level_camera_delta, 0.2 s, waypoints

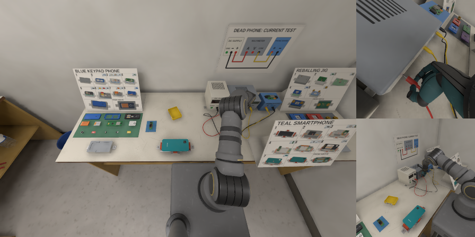R 419 706 551, -38 90 23, 92 38 2, 2, tips 15 27 90, 16 47 92, 5 38 52. Base. Camera 737, 0 82 57, 100 0 0

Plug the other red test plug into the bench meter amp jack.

R500499504500500500498t502509496i501491495m500500500 B500500500
